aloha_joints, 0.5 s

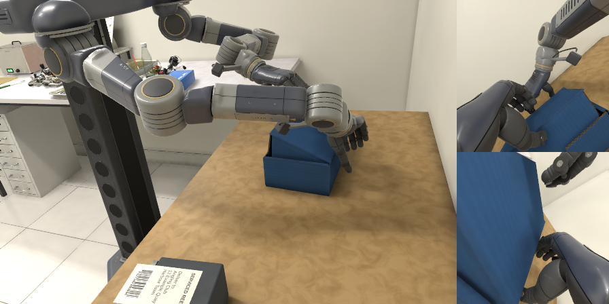R joints 9 76 -75 28 118 -66 -99, 668 -18 818, 27 19 -94, -15 98 16, 65, tips 15 6 124, 20 86 125, 4 87 125, -12 87 122, -28 89 109. L joints 31 69 -91 113 10 -70 75, 525 1 911, 43 -17 -89, -87 21 -46, 50, tips 15 -14 125, 21 -78 125, 4 -79 126, -12 -79 122, -27 -81 109. Torso joints 487. Base. Camera 788 -777 1246, -45 77 -46, 89 44 -12
[0.534, 1.198, -1.589, 1.966, 0.178, -1.230, 1.313, 0.52, 0.015, -0.014, 0.125, 0.021, -0.078, 0.125, 0.004, -0.079, 0.126, -0.012, -0.079, 0.122, -0.027, -0.081, 0.109, 0.162, 1.318, -1.315, 0.482, 2.056, -1.147, -1.729, 0.68, 0.015, 0.006, 0.124, 0.020, 0.086, 0.125, 0.004, 0.087, 0.125, -0.012, 0.087, 0.122, -0.028, 0.089, 0.109, 0.487, 0.000, 0.000, 0.000]

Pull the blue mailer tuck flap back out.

[0.505, 1.273, -1.481, 1.912, 0.385, -1.244, 1.231, 0.36, 0.014, -0.021, 0.125, 0.021, -0.079, 0.125, 0.004, -0.079, 0.126, -0.013, -0.080, 0.122, -0.027, -0.081, 0.109, 0.162, 1.318, -1.315, 0.483, 2.056, -1.149, -1.733, 0.67, 0.015, 0.007, 0.124, 0.022, 0.086, 0.125, 0.004, 0.087, 0.125, -0.012, 0.087, 0.122, -0.028, 0.089, 0.109, 0.487, 0.000, 0.000, 0.000]
